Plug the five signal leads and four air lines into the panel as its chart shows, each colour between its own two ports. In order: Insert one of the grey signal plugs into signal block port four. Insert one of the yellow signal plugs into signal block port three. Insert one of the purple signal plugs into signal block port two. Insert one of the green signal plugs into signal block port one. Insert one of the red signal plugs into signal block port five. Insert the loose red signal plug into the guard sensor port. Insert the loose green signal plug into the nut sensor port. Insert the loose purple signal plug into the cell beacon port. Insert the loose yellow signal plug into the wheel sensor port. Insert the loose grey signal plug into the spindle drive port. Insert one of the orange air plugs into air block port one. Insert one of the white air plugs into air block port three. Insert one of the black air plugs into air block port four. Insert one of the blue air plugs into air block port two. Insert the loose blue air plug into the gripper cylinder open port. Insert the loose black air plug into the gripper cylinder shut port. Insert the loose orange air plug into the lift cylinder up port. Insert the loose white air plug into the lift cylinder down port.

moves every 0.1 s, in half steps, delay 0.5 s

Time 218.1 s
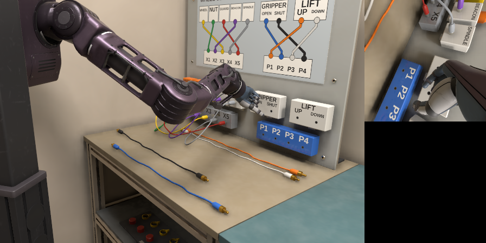C516 R570568500576560477520513597017t513519604i512560605m505537562r492534555l482533550e494543434

R525556433506536499500
R513540461502520500500
R503520483
R497506496500502500500
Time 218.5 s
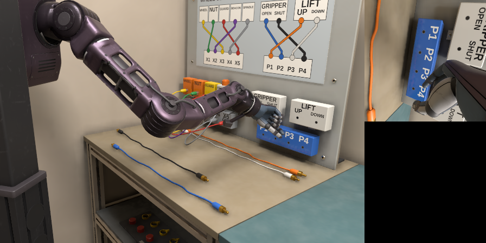C516 R580579479564563455555504584017t513519604i512560605m505537562r492534555l482533550e488551437

hold
hold
hold
hold
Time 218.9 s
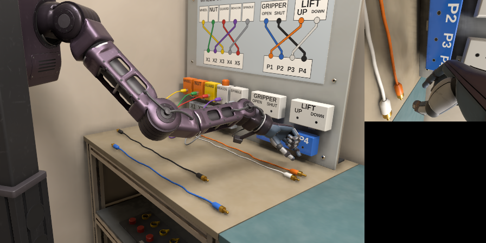C516 R585588466553564445571501570017t513519604i512560605m505537562r492534555l482533550e487553441

R498498502
R499498504
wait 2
R498500500
R500512500500502498500t500502500i500498500
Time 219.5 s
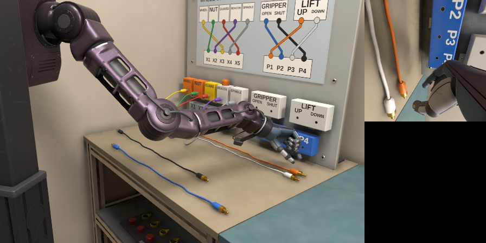C516 R585589466553564445572501570017t513519604i512560605m505537562r492534555l482533550e487553442

R502524500500504498500t500507499i501492499m500500499r500500499l500500499
R502530500t500501500i500498500m501500500r499500500l501500500
R502528498500502500500t500507499i501492499m500500499r500500499l500500499
R500524498t500501500i500499500m500500501r500500501l500500501
R500520498t501507498i501492498m500500499r500500499l500500499
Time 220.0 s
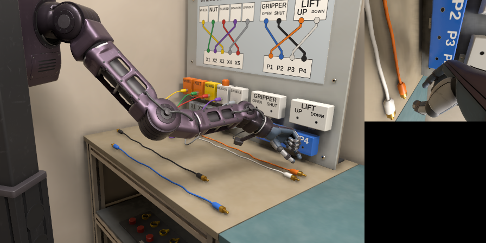C516 R585589466553564445572501570017t513519604i512560605m505537562r492534555l482533550e487553442

R500518498t500497501i499504501m500500501r500500501l500500501
R500516498i499504501
R500510500
hold
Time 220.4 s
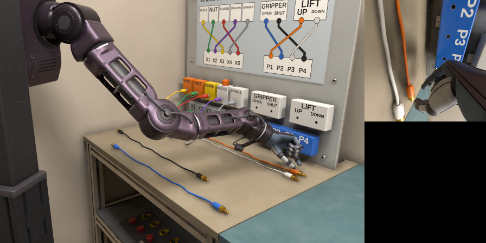C516 R586595466552564444573500568009t513524604i513554605m505537562r492534555l482533549e487554446

R498498500
hold
Rt500506500i500495500
hold
